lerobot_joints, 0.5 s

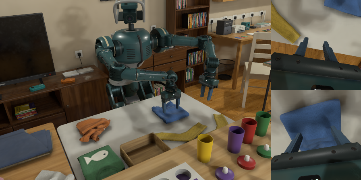R joints 82 10 -97 78 84 -80 -109, 475 10 808, -1 0 -100, -2 -100 0, 83. L joints 90 40 -99 79 -81 76 -52, 545 211 863, 0 -15 -99, -100 -1 0, 44. Torso joints 341. Base. Camera 1433 -692 1496, -81 40 -42, 47 88 -6
{"right_j1.pos": 81.5, "right_j2.pos": 9.6, "right_j3.pos": -96.7, "right_j4.pos": 78.4, "right_j5.pos": 83.7, "right_j6.pos": -80.4, "right_j7.pos": -109.2, "right_grip.pos": 76, "left_j1.pos": 90.1, "left_j2.pos": 39.8, "left_j3.pos": -98.8, "left_j4.pos": 78.8, "left_j5.pos": -81.5, "left_j6.pos": 75.8, "left_j7.pos": -52.1, "left_grip.pos": 40, "t1.pos": 340.8, "forward.pos": 0.0, "left.pos": 0.0, "turn_left.pos": 0.0}

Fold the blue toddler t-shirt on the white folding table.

{"right_j1.pos": 81.6, "right_j2.pos": 12.5, "right_j3.pos": -94.6, "right_j4.pos": 79.6, "right_j5.pos": 84.7, "right_j6.pos": -81.0, "right_j7.pos": -92.7, "right_grip.pos": 65, "left_j1.pos": 89.8, "left_j2.pos": 37.6, "left_j3.pos": -98.8, "left_j4.pos": 80.3, "left_j5.pos": -82.3, "left_j6.pos": 75.2, "left_j7.pos": -48.2, "left_grip.pos": 32, "t1.pos": 341.2, "forward.pos": 0.1, "left.pos": 0.0, "turn_left.pos": 0.0}
